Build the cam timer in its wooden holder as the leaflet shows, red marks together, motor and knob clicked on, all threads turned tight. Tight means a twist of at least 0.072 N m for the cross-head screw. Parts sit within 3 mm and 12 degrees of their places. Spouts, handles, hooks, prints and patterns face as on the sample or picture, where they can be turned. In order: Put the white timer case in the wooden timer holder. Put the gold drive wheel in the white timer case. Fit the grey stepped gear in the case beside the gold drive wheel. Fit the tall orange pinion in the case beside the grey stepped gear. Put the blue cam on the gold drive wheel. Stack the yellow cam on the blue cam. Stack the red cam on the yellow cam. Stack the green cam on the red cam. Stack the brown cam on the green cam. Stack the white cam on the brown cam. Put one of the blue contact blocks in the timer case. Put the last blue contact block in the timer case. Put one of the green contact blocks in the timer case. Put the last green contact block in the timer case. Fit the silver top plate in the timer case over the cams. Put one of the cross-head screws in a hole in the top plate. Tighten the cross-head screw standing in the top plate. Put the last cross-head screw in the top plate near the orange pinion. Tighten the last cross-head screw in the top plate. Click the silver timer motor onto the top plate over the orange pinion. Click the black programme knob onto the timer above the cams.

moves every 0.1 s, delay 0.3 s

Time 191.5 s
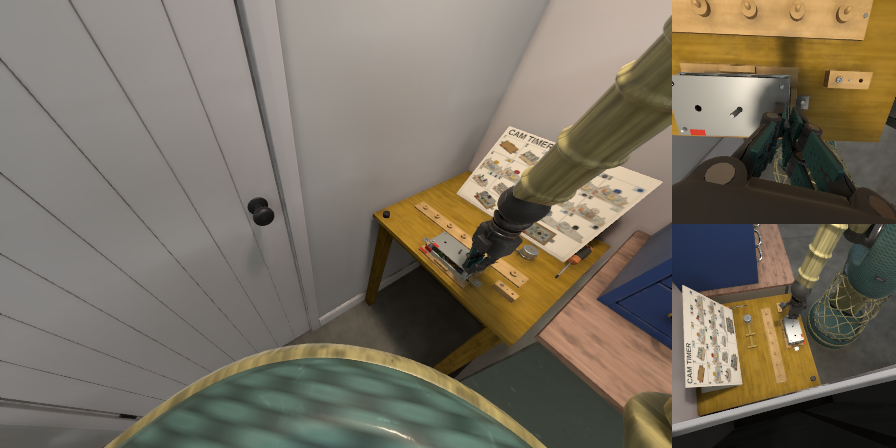C545 R599636342501600501526501403008e579469296

R499502494499546499500e472502510
R498502493499551499500e468503511
R497502494499551500500e465505513
R496502495499551500500e463506513
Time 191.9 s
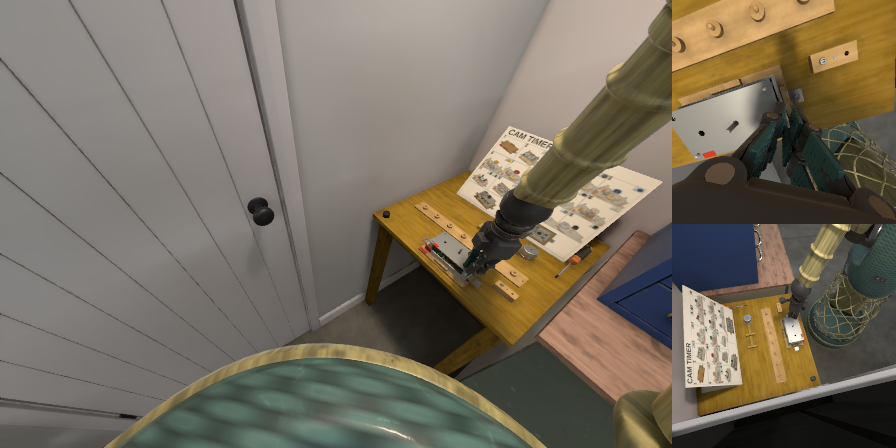C545 R599636340501600501477501403008e572469298

R495502496499551499500e460508514
R495502496500551499500e458510515
R495502497500550500500e457512515
R495501499499543500500e461513513
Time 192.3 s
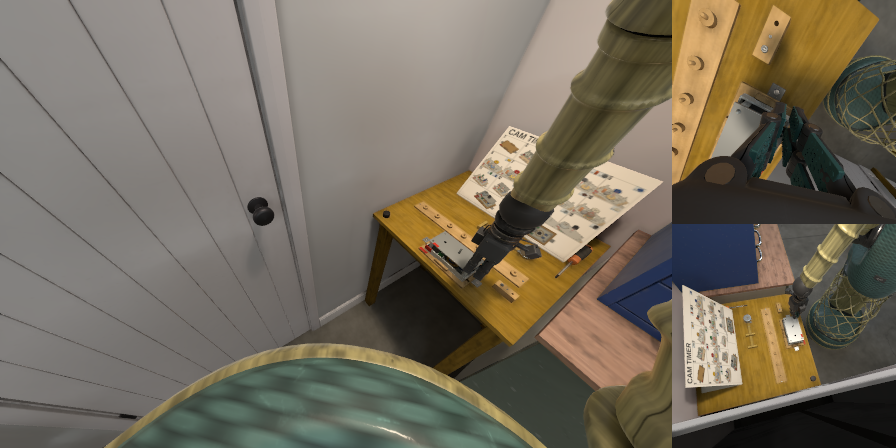C545 R598636338501600500417501445008e557471303

R496501500499533500510e474510509
R498501500500519500507e490504504
R500501500500507500500
R500501500
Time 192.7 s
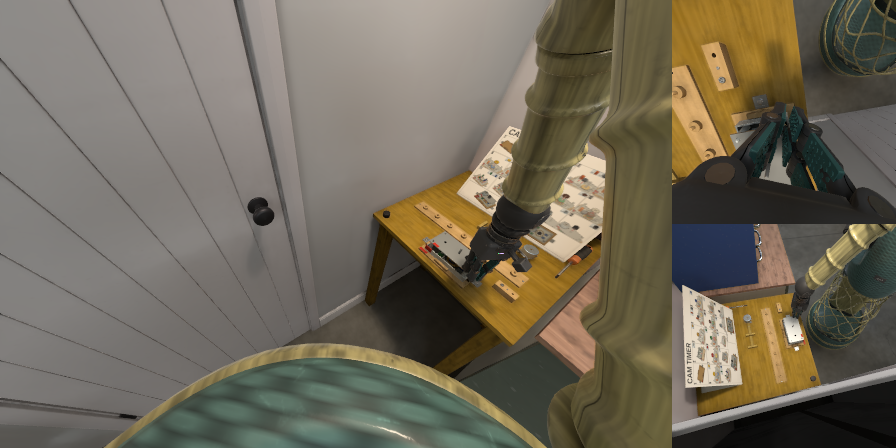C545 R596636337501600499400501508016e543475307

R499500500500498500500
R500499500500486500500
R504499500500472500500
R506498501500458500500
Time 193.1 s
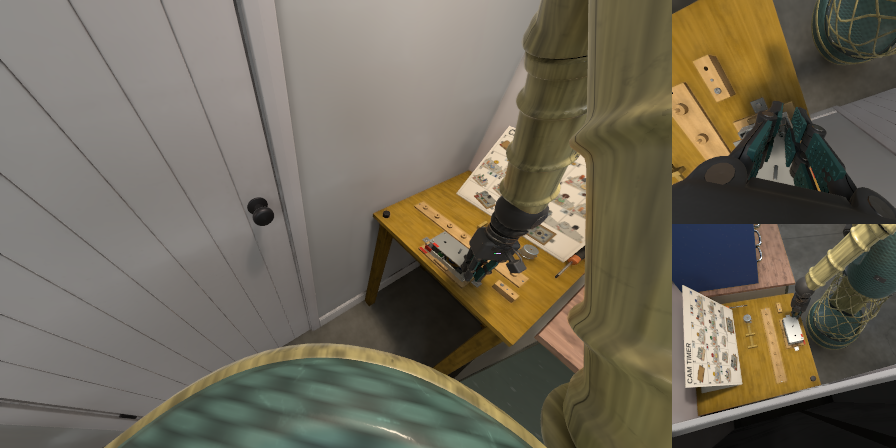C545 R596637337501600499400501507016e542475308

R506498502500449500500e540488486
R506498503500445500500e542490486
R506499504500445500500e540493487
R505500506500445500500e538495488
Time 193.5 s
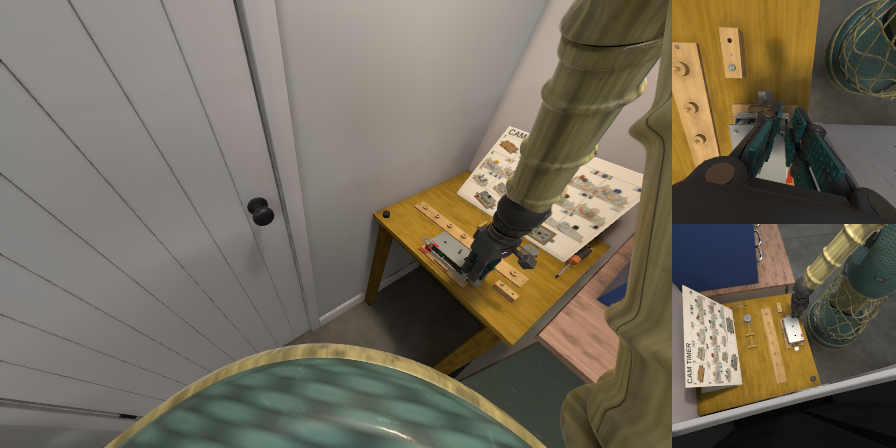C545 R597636338501600499412500453016e555471303

R503500507500445500500e535497489
R501500507500445500500e533498490
R499500507500444500500e532500491
R498501506500444500500e531501491
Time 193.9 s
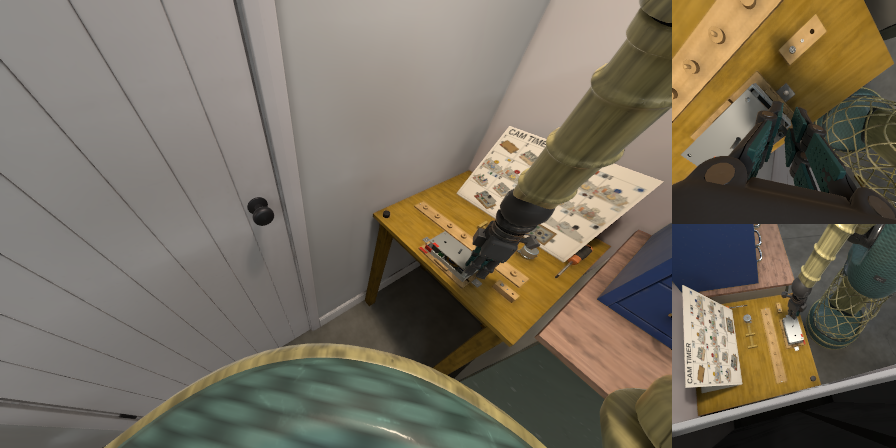C545 R600636340501600500476500403015e572469298

R497501506500445500500e531502491
R496500506500445500500e531503490
R495500505500445500500e531503490
R494500503500445500500e532505490
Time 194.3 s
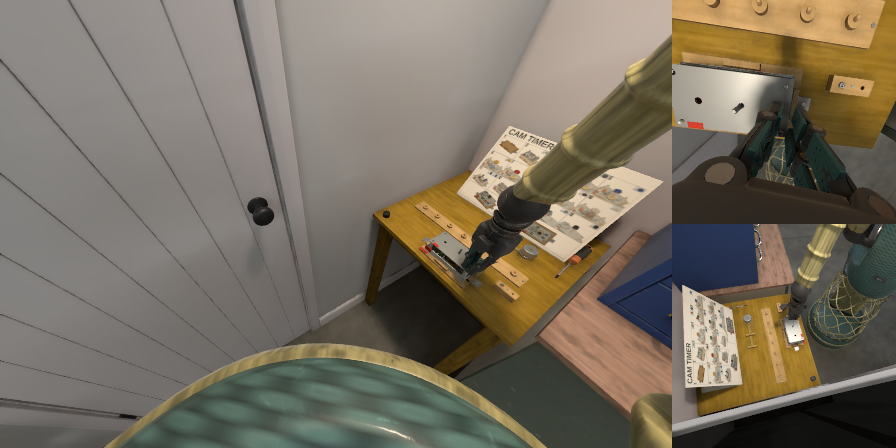C545 R599636343501600501564500423016e585469294

R493500502500445500500e533506489
R493501501500445500500e535508489
R492502499500445500500
R492502498500444500500
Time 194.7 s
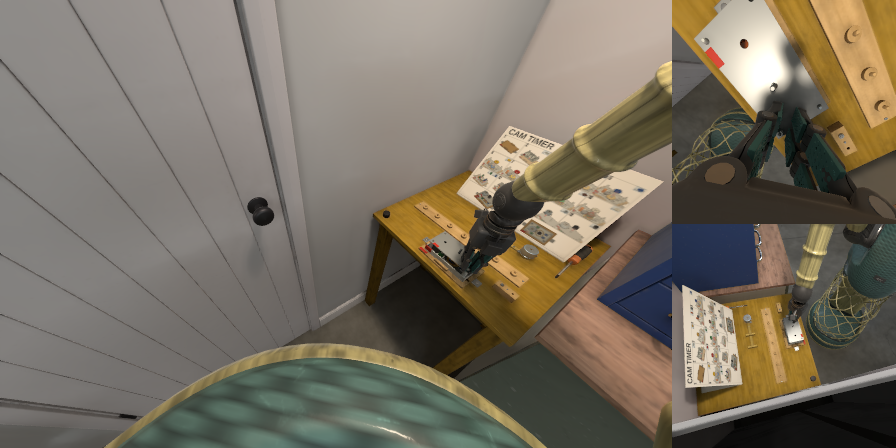C545 R596636345500600501600500496015e599471289

R493502497500444500500
R495503495500445501500
R496503494500445501500
R497503493500445501500e545524485
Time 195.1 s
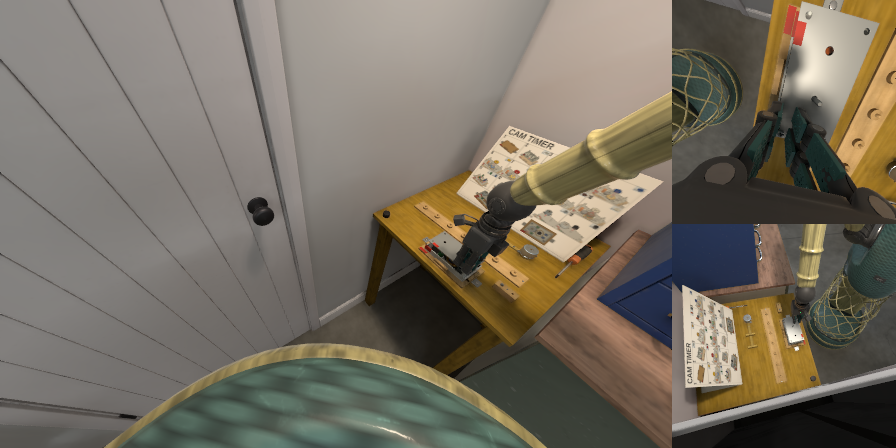C545 R594636344501600501576499564016e614476284

R497503493499446500500e544526486
R499503494499454500500e535523488
R500503495499464501500
R500503495499480501500
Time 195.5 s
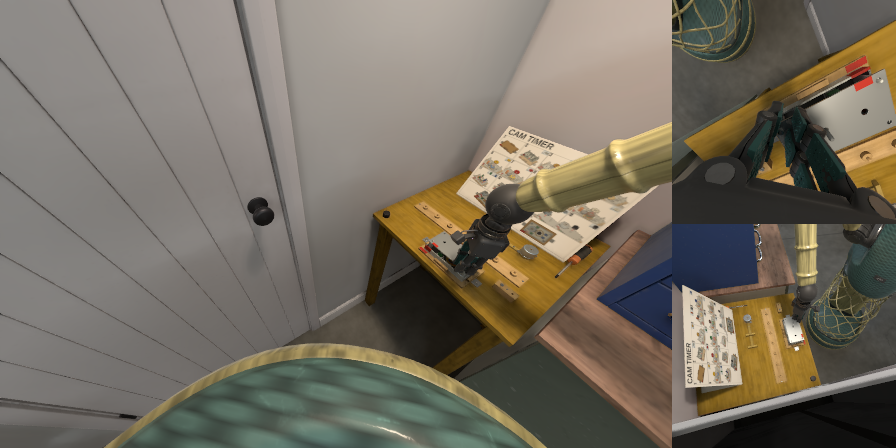C545 R592636342501600501496499600016e632485277

hold
hold
hold
R499502498
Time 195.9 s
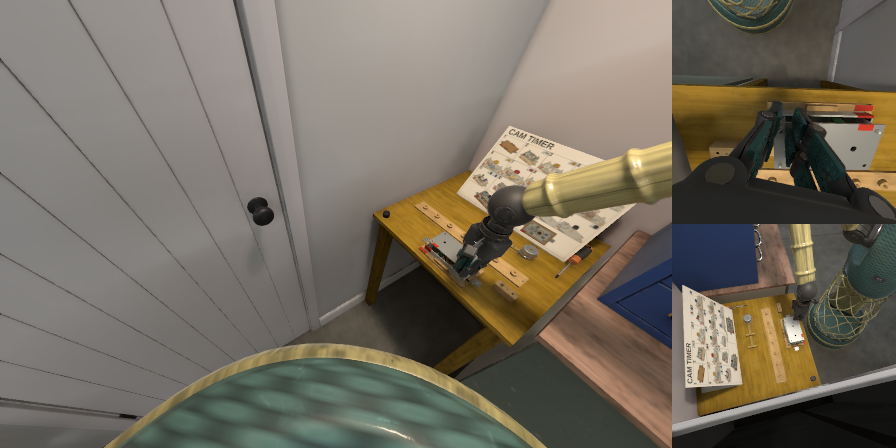C545 R593636341501600501471499596016e639489274

R499500498499500500492
hold
R499500499499501501496
hold
R499500500500503500500
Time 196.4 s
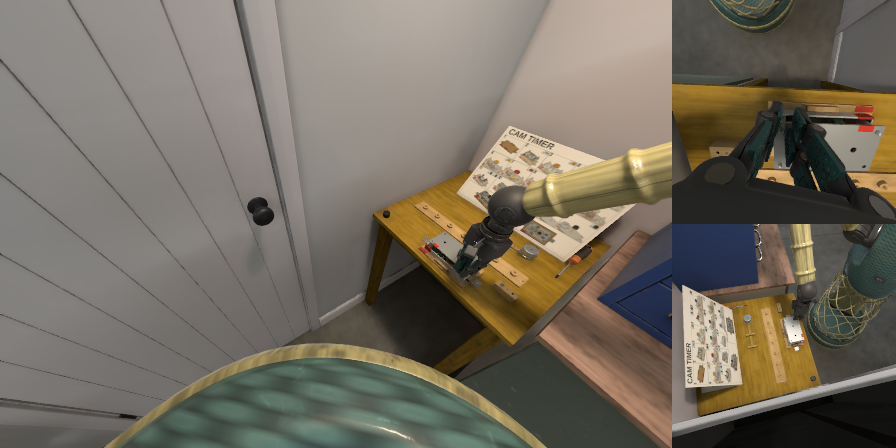C545 R593636340501600500470500595009e639489274

R498500502500514500500
R498500504500528500500
R499500505500542500500e473483513
R501500506500551500500e466480515
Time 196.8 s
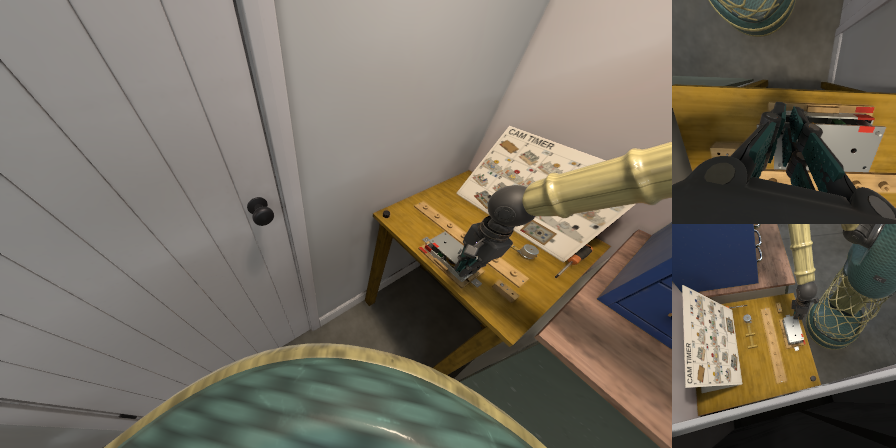C545 R593636340500600500474500597009e637488275

R502500507500555500500e461479516
R503500507500556500500e459481516
R504500506500556500500e459483515
R505500505501556499500e459484515
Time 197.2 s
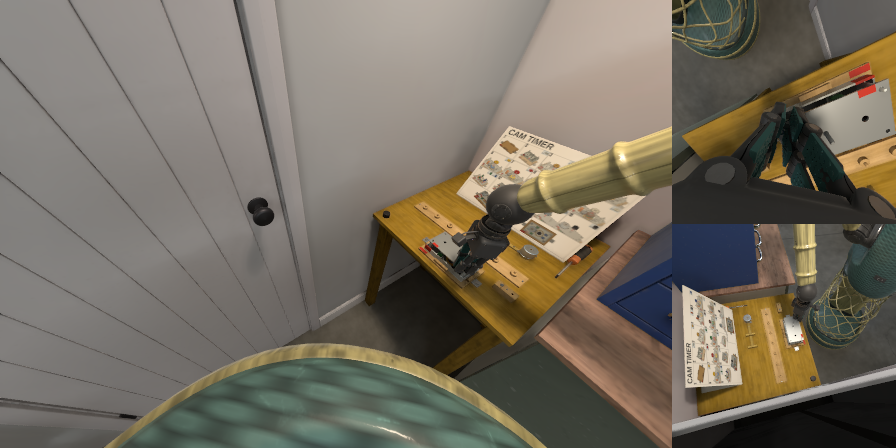C545 R593637342500600500538500592009e624480281

R506500504501556499500e460487514
R507500503500556500500e462489513
R508500502500555500500e463491512
R508500500501555499500e464492512
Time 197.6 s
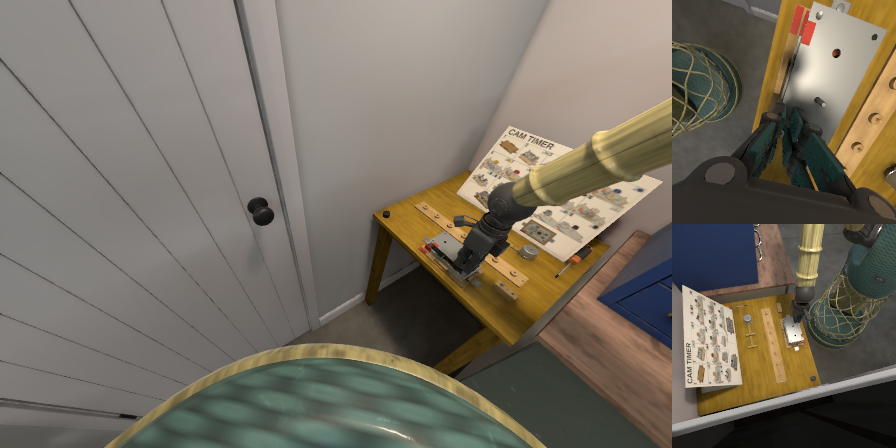C545 R595637344500600501595500533009e607474287

R508500498501556499500e466494511
R507500497500556500500
R506500496500556500500
R505500495500556499500
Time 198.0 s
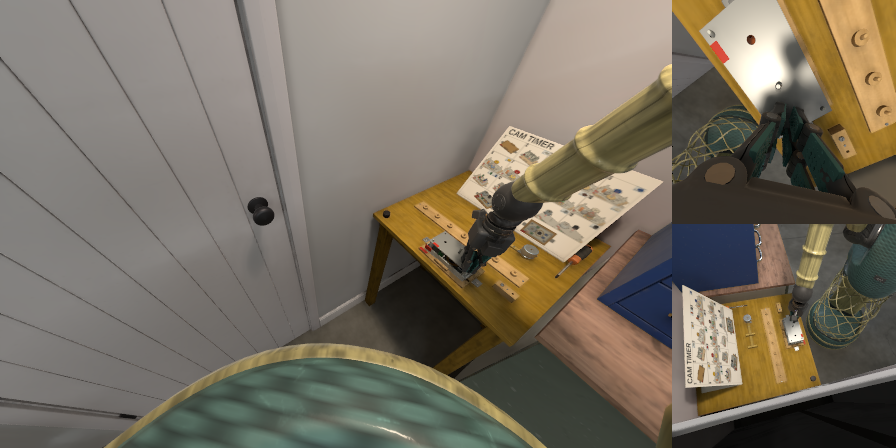C545 R597636344500600501588500452009e593470292

R503500494500555498500
R502500493500555499500
R500500492500556499500
R498500492500556499500
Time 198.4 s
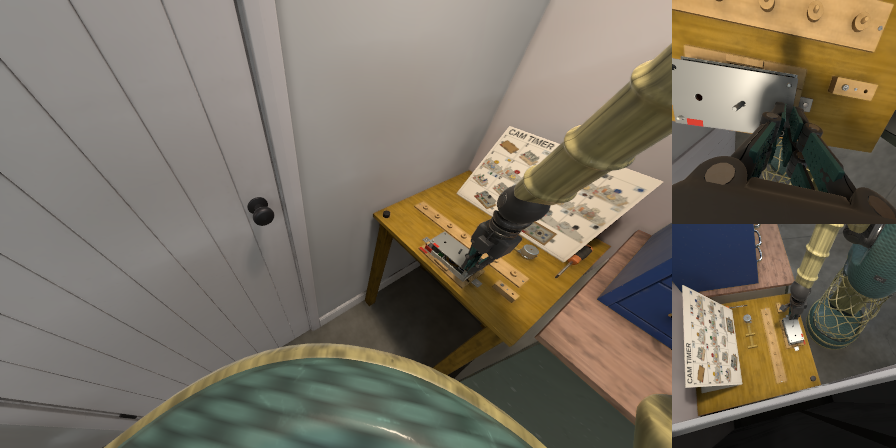C545 R599636341501600501512500401009e579469296

R496500493499556500500e464504512
R495500494499556500500e464505512
R494500495499555500500e458507513
R494500496500554500500
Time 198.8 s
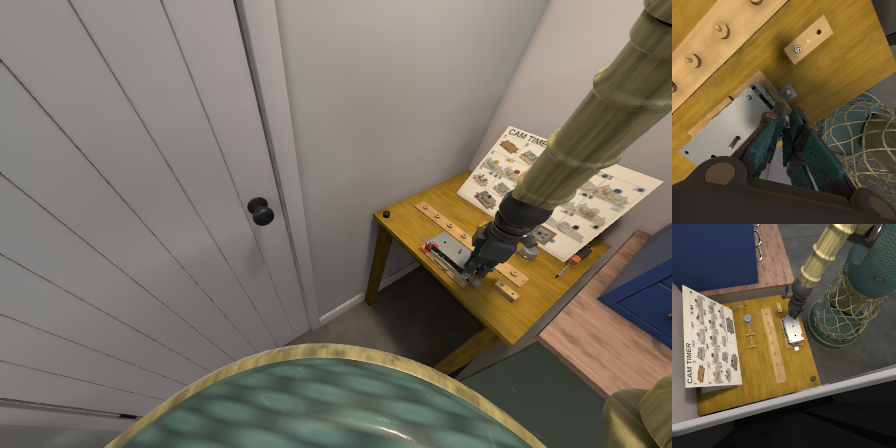C545 R599637339501600500434501425009e565470301

R494500498500546500500
R495500499499536500506
R497500500499520500500
R498500500
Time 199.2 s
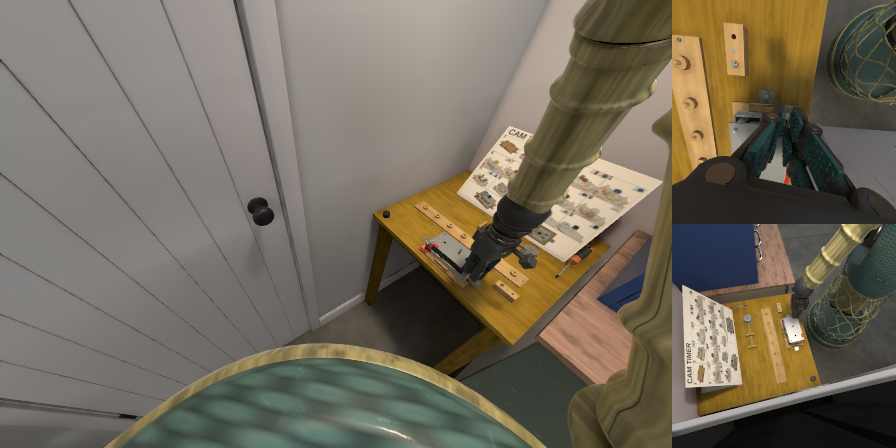C545 R597637337501600500401501485009e549473306

hold
R500500499500498500500
R501500499500486500500
R503499500500472500500
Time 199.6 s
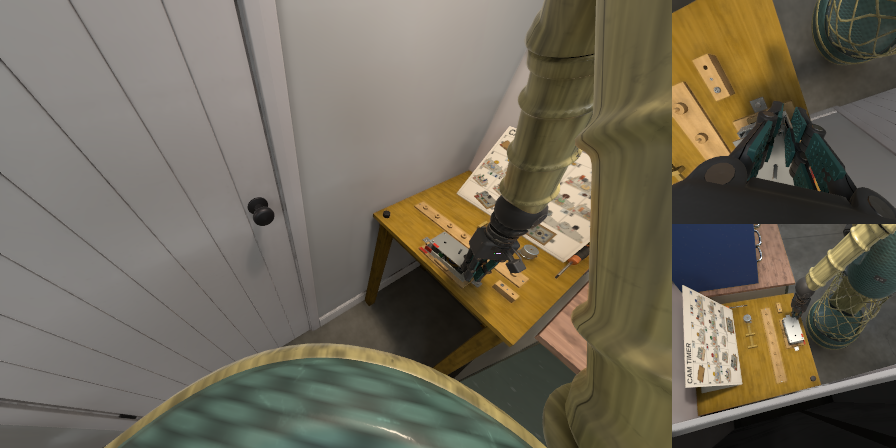C545 R596637337501600499401501510015e543475308

R506498501500458500500
R506498502500449500500
R505499503500445500500
R505499504500444500500
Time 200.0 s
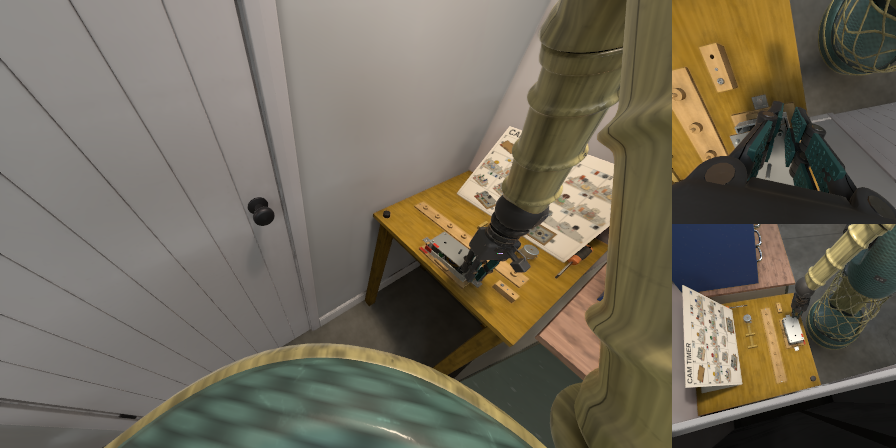C545 R597636337501600499404501472015e551472304

R505499505500444500500
R504500506500445500500
R502500507500445500500e535499490
R500500508500445500500e534500490
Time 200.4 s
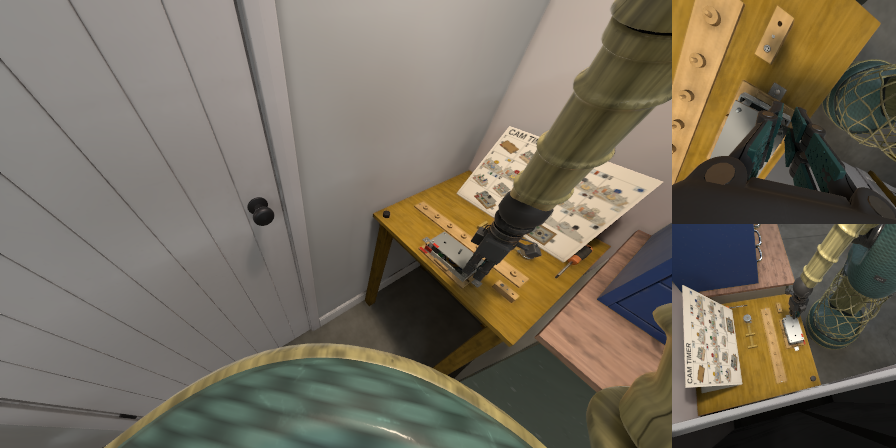C545 R599636339501600500447501415015e568469299

R498500507500445500500e532501490
R496500506500445500500e531502490
R496499505500445500500e531502490
R495499505500444500500e531503490
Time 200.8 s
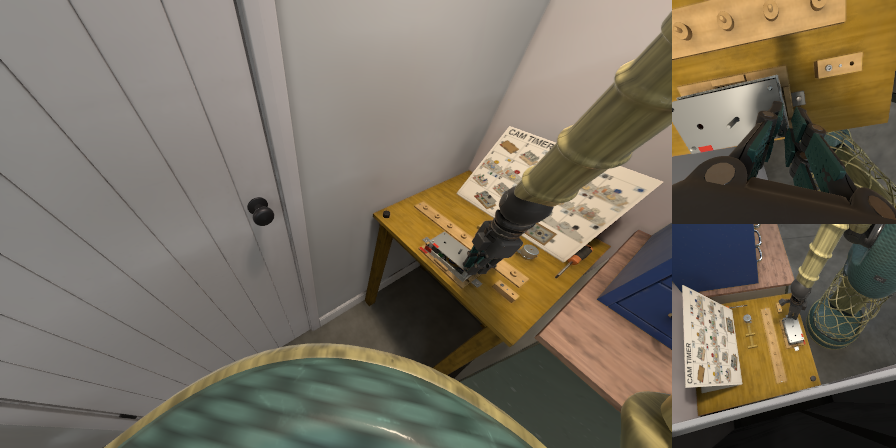C545 R600636342501600501528500404015e582469294

R494500504500444500500e532505490
R493500502500445500500e533507489
R493500501500445500500e535508488
R492501499500445500500e537510488
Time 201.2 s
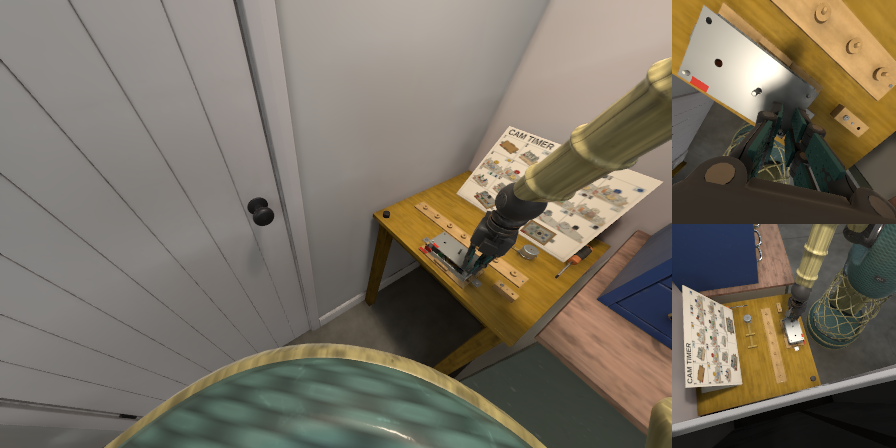C545 R598636344500600501590500457015e596471290

R492501498500445500500e538513488
R494501497500445500500e540515487
R495501495500445500500e541517486
R496501494500445500500e542520485
